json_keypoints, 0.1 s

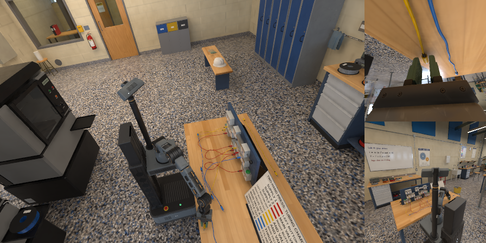R 254 -605 32, -17 -36 -92, 91 -42 0, 20. Base. Camera 216 -1064 1327, 4 76 -65, 97 -19 -15
{"arm": {"points": [273.7, -561.3, 142.0, 235.9, -596.6, 32.0, 271.8, -613.1, 32.1]}, "base": [0.0, 0.0, 0.000]}

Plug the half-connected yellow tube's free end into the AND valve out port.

{"arm": {"points": [273.8, -561.6, 128.2, 236.2, -597.1, 18.2, 272.2, -613.4, 18.2]}}
